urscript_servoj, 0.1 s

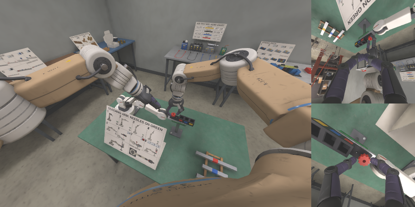R joints 92 28 -120 73 -63 9 62, 456 -306 209, 0 -1 -100, 25 97 -1, 33, tips 0 -25 145, 0 25 146. L joints 92 -12 -81 58 -63 8 -14, 408 -167 396, 1 -60 -80, 100 4 -3, 0, tips 0 8 146, 0 -1 145. Torso joints 730. Base. Camera 93 -32 761, 65 -25 -72, -36 -93 0
servoj([1.6133, 0.4821, -2.0899, 1.2819, -1.1035, 0.1591, 1.0839]) # right
rq_move(187) # right
set_thumb([0.000, -0.025, 0.145]) # right
set_index([0.000, 0.025, 0.146]) # right
servoj([1.6062, -0.2172, -1.4132, 1.0161, -1.1042, 0.1458, -0.2486]) # left
rq_move(255) # left
set_thumb([0.000, 0.008, 0.146]) # left
set_index([0.000, -0.001, 0.145]) # left
set_torso([0.730])
set_base([0.000, 0.000, 0.0000])

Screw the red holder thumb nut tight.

servoj([1.6581, 0.4581, -2.2013, 1.2929, -1.0200, 0.2222, 0.6124]) # right
rq_move(185) # right
set_index([0.000, 0.026, 0.146]) # right
servoj([1.6035, -0.2168, -1.4145, 1.0169, -1.1025, 0.1443, -0.2494]) # left
set_thumb([0.000, -0.021, 0.127]) # left
set_index([0.000, 0.036, 0.115]) # left
set_torso([0.731])
set_base([0.000, 0.000, 0.0001])
